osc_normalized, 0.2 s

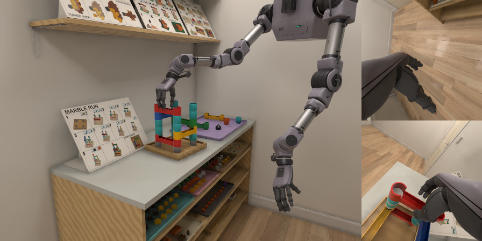R 690 -132 992, -2 6 -100, 87 49 2, 42, tips 15 19 124, 23 75 126, 5 75 125, -11 40 66, -27 37 59. L 323 352 662, -40 37 -84, -91 -28 31, 96, tips 15 12 123, 26 -105 124, 5 -106 125, -16 -106 122, -40 -102 103. Base. Camera 1065 1062 1224, -34 -91 -24, -94 35 0

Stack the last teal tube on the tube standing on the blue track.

[-0.086, -0.100, 0.106, -0.013, 0.002, -0.133, -0.03, 0.000, -0.007, 0.000, 0.000, 0.007, 0.000, 0.000, 0.007, 0.000, 0.000, 0.000, 0.000, 0.000, 0.000, 0.000, 0.000, 0.000, 0.000, 0.000, 0.000, 0.000, -1.00, 0.000, 0.000, 0.000, 0.000, 0.000, 0.000, 0.000, 0.000, 0.000, 0.000, 0.000, 0.000, 0.000, 0.000, 0.000, 0.000, 0.000, 0.000]
